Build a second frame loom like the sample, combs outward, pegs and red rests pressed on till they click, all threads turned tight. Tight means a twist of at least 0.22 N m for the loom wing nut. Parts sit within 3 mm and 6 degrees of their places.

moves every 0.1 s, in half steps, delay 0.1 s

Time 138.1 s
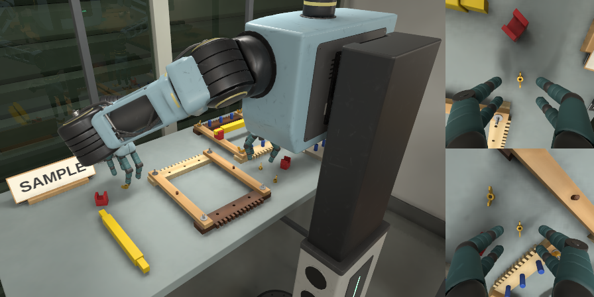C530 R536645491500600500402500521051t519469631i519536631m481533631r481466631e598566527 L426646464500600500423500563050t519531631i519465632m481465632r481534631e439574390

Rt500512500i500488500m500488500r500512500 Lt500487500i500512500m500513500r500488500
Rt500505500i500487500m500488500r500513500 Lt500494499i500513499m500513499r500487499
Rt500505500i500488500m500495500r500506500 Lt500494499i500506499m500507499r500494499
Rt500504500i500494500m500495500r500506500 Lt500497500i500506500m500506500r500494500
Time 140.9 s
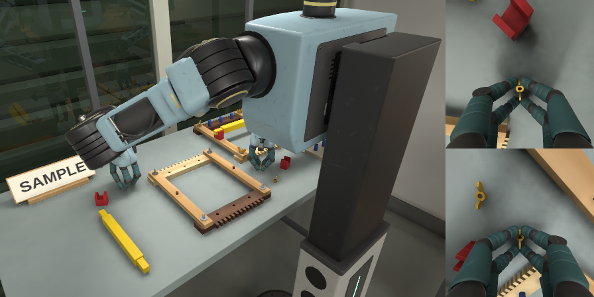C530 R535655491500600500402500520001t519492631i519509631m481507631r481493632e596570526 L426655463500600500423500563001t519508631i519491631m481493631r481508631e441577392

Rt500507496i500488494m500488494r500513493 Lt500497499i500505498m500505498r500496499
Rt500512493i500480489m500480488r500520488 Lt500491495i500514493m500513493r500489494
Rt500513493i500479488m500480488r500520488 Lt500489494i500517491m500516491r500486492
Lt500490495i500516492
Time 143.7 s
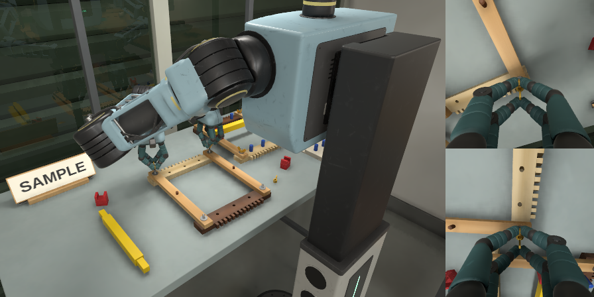C530 R491642506500600500433500575000t519494630i519507630m481505630r481495630e564569521 L447642472500600500403500475000t518506630i519492630m481497630r481505629e442579396

R501504501503500500500t500510496i501482491m500484492r500517491 L500506500
R501508501 L500508500
R503510500 L501508499
R501510499i501483491 L503508497
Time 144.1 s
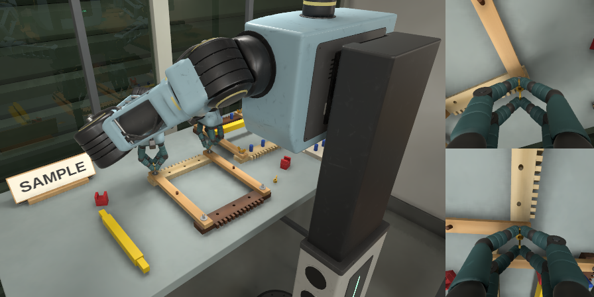C530 R491643506500600501433500575000t519493630i519507630m481504630r481496631e564569521 L446643472500600500403500475000t518506630i519492630m481497630r481505629e443579396

Rt499508496i501486493m500487493r500514492 L504506498
Ri501486493
Ri501486493
Rt500509496i501486493
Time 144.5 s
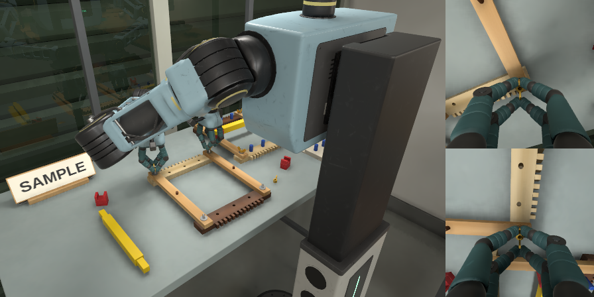C530 R491644506500600501433499575000t518493630i519507630m481504630r481495630e564570521 L447644472500600500403500475000t518506630i519492630m481497630r481505629e443580396

Ri501485493 L501498499
hold
R503502500t500510496i501484492m500485492r500515492 L501500499501500499500
R504504498t500510495i501483491r500516491 L501504499
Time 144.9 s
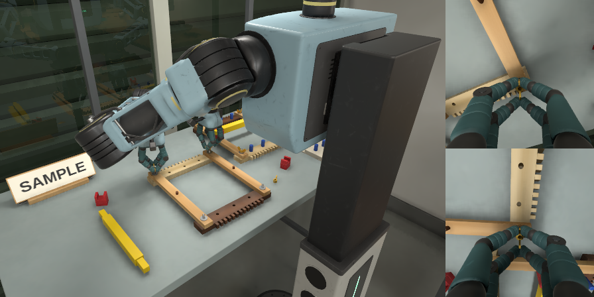C530 R491644506500600501433499575000t519493630i519507630m481505630r481495630e564570521 L447644472500600500403500475000t518506630i519492630m481497630r481505629e443580396

R504508498i501483491 L501506499
R504508498499500501500i501483491 L501508499
R504508498499526501500 L504506498500526500500
R506504497499574501500 L506504500500572500500
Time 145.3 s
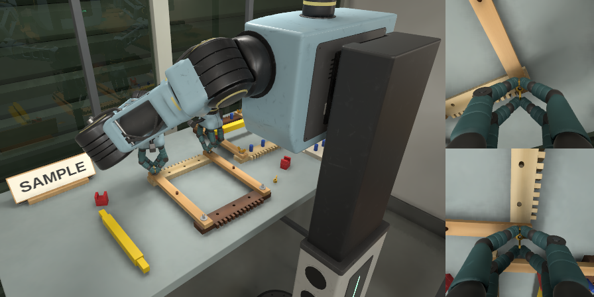C530 R491645506500600501434499575000t519493630i519507630m481505630r481495630e564570521 L447645472501600500403501475000t518506630i519492630m481496630r481506630e443580396

R505502494499618501500t499508497i501486493m500487493r500514493 L507500498501616501500
R505500494499642501500 L508500497501642501500
R503500494500648500500t500510495i501484491m500484491r500516491 L508500497501650501500
R503500494500650500500t500512494i501482490m500482490r500518490 L507500495500652500500
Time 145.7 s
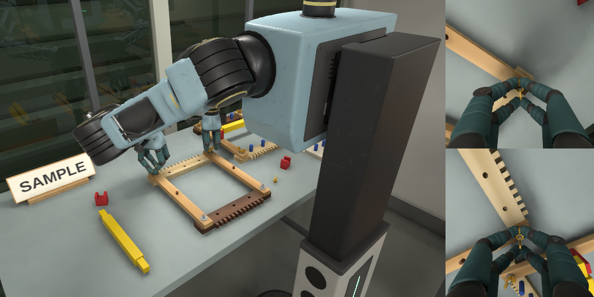C530 R492646505500600500493500600000t518493631i519507630m481505630r481495630e565573520 L447646472500600501408500539000t518506630i519492630m481496630r481506630e442578397

R501500493500650500500t500513493i501480489m500480488r500520488 L505500494500650500500
R500500494499652501500i501480489 L507500493500650500500
R498500496499652501500i501480489 L505500491501650501500
R496500496500652500500i501480489 L502500491501652501500
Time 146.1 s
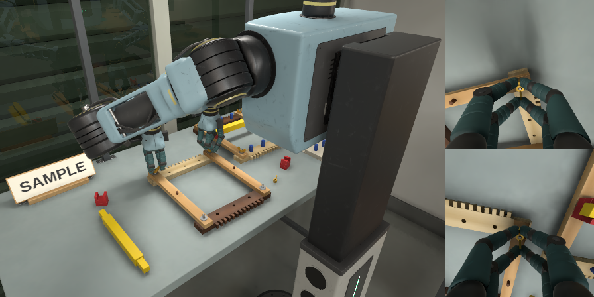C530 R491646504500600500573500569000t519493630i519507630m481505630r481496630e566577518 L448646471501600500472500596000t518506630i519492630m481496630r481506630e440575397

R496498496500652500500 L501500490501652501500
R494500497500652500500e498532476 L500500492500652500500
R496500499500650500500 L498500493500652500500
R496500502500650500500 L497500494500650500500
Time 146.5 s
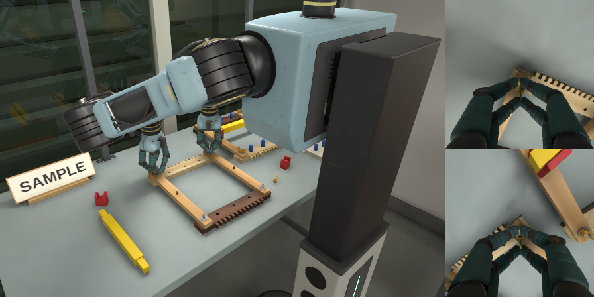C530 R490646504500600500599500486000t519493630i519507630m481506630r481495630e566581515 L448646470500600500557500582000t518506630i519492630m481496630r481506630e438571397

R496498502500650500500 L496498496501650499500
R497498503500652500500 L496500496501650499500
R499500504501652501500 L494500497500652500500
R500500506501652501500 L494500500501652501500
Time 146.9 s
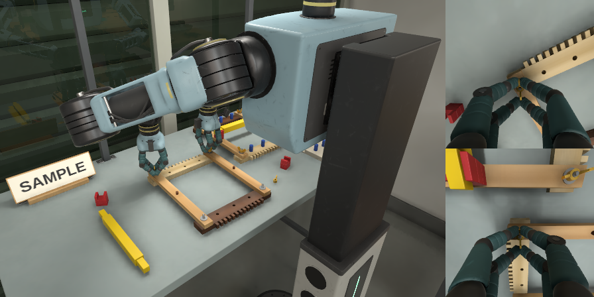C530 R490646505500600500552500415000t519493630i519507630m481506630r481495630e566586511 L447646470501600500600499508000t518506630i519492630m481496630r481506630e437568397

R502500504500624500500t500507497i501490495m500489495r500510495 L494500500501626501500t500493497i500511495m500511495r500490495
R501500501500578500500t500501500i500501500m500501500r500501500 L497500500500578500500t500499500i500499500m500499500r500499500
Rt500498500i500502500m500502500r500498500 Lt500502500i500498500m500498500r500502500
Rt500496500i500504500m500504500r500496500 Lt500504500i500497500m500496500r500504500
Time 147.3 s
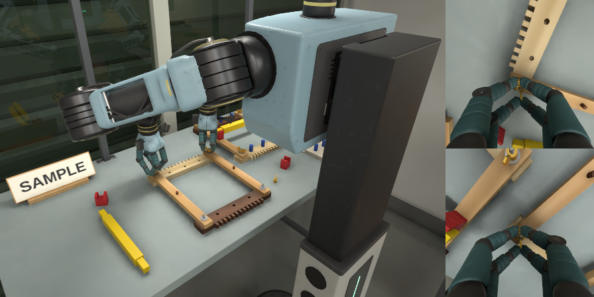C530 R489646506500600500489500401000t519492631i519508630m481507630r481495630e566590507 L446646470501600500583500445000t519506630i519490631m481494631r481508630e436566398

R501500499t500494500i500506500m500507500r500491500 Lt500508500i500495500m500492500r500505500
Rt500493500m500508500 Lt500508500i500494500r500506500
Rt500496500r500494500 Lt500505500i500497500m500494500r500505501
Rm500503501 Lt500502501
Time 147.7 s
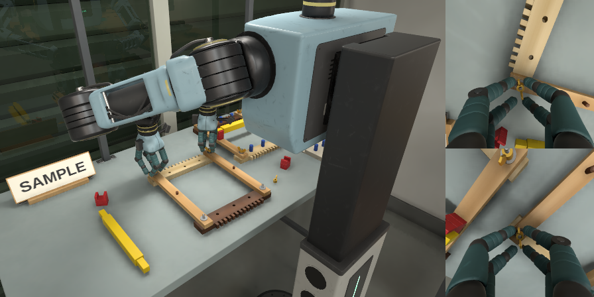C530 R489646505500600500487500401013t519485630i519514630m481514630r481487630e566590507 L446646470501600500582499443014t519515630i519485631m481487631r481514630e436566398

Rt500500501i500501501r500498501 Lm500498500
hold
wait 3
L504484484501456501500
L503470473501412501500
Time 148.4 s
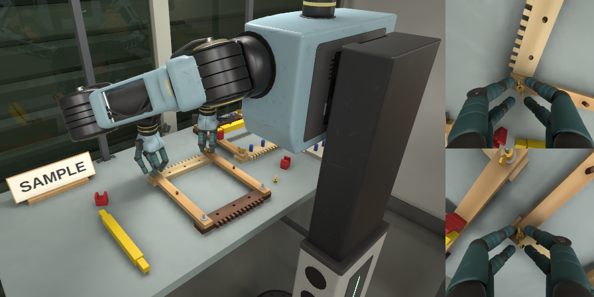C530 R489646505500600500487500401014t519485631i519515631m481516631r481485631e566590507 L446646470501600500583499444014t519515631i519485631m481485631r481515631e436566398

L509468473500378500500
R500496497500492500500 L516478482500368500500
R488482492500452500500e485488502 L522490496499364499500
R478468488500404500500e472476510 L524496506499364499500
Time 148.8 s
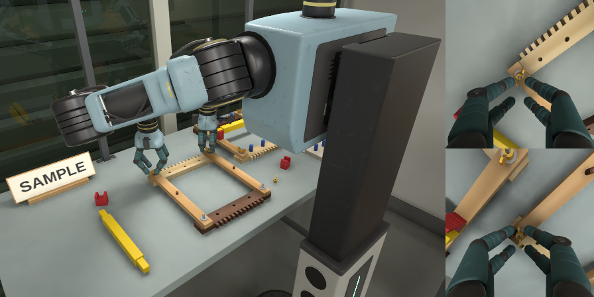C530 R489646505500600500490500400014t519485631i519515631m481516631r481485631e566590507 L448642466500600501600500509014t519515631i519485631m481485631r481515631e435566393

R484470482500368500500 L522498512499364499500
R499482480500354500500 L520500513500364500500e508514515
R513494480500352500500 L518500516500364500500
R522498482500350500500 L515498519500364500500
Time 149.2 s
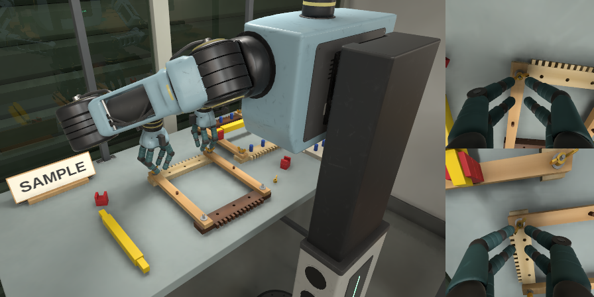C530 R487642502500600500560500420014t519485631i519515631m481516631r481485631e563586510 L451642468500600500563499578014t519515631i519485631m481485631r481515631e437569394

R525498488500350500500 L509498519500364500500
R525498493500350500500 L505498521500364500500
R525498499500350500500 L500500521500364500500
R526500502500350500500 L497500521500366500500
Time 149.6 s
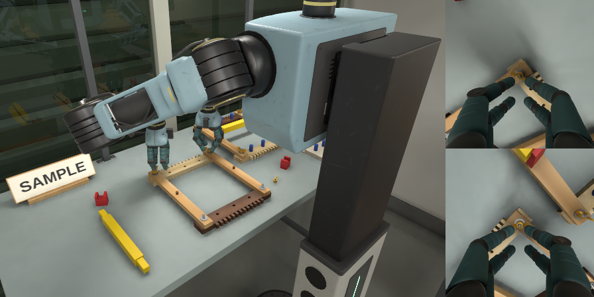C530 R490642500500600500600500495014t519485631i519515631m481516631r481485631e565581514 L452641472500600501488499599014t519515631i519485631m481485631r481515631e438572397

R526500507500350500500 L491514519500366500500
R523502513500350500500e514476521 L489526515500380500500
R519514518500350500500e511482515 L494526503500452500500
R514526518500366500500 L505516494500538500500
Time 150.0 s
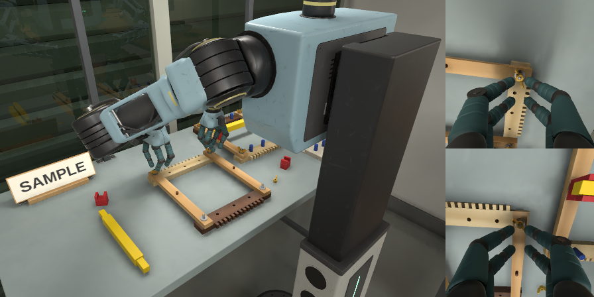C530 R494642502500600500567500574014t519485631i519515631m481516631r481485631e568576519 L450644475500600500424500565014t519515631i519485631m481485631r481515631e441576399

R505524507500448500500 L512506484500602500500
R498516493500542500500 L513500480501628501500
R491506483500614500500 L512498478501636501500
R485502481500642500500 L505498477501636501500
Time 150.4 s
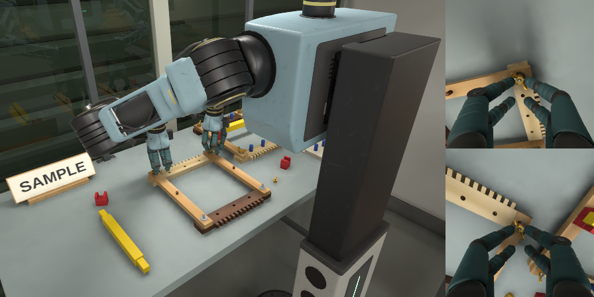C530 R494646503500600500558500582014t519485631i519515631m481516631r481485631e568577519 L452646472500600501477499597014t519515631i519485631m481485631r481515631e440574398

R482500484500650500500 L499500477500636500500
R480498490500650500500 L495500479500636500500
R477498495500650500500 L491500481500636500500
R477500501500650500500 L486500482500636500500
